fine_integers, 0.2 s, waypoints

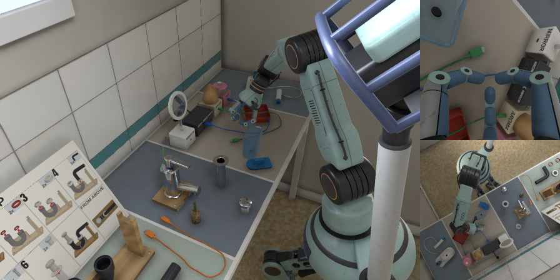R 325 -378 75, 45 26 -85, 86 -38 34, 20, tips 0 -18 133, 15 9 132, -16 9 133. Base. Camera 198 724 855, 17 -77 -62, -98 -19 -3
32518,-37774,7466,24323,17180,8327,1969,0,-1807,13277,1511,864,13249,-1563,906,13254,0,0,0

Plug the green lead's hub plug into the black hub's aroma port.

31593,-35928,5532,22958,20551,8688,1964,0,-1838,13292,1536,875,13265,-1562,857,13271,5,-2,1
